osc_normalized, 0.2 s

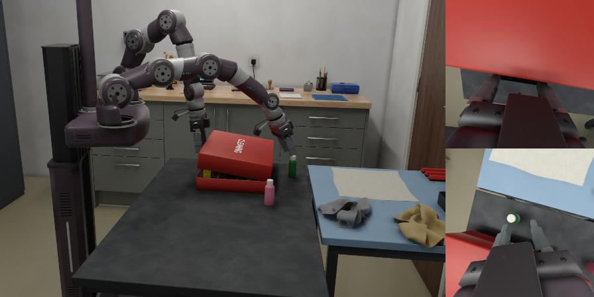R 696 -46 122, 44 10 -89, 22 -98 0, 45. L 354 38 117, 13 -3 -99, -23 -97 0, 80. Base. Camera 265 -1611 586, 10 96 -28, 99 -10 1

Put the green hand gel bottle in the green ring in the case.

[0.027, 0.085, -0.028, -0.001, -0.004, 0.021, 0.05, 0.000, 0.000, 0.000, 0.000, 0.000, 0.000, -0.57, 0.000, 0.000, 0.000]
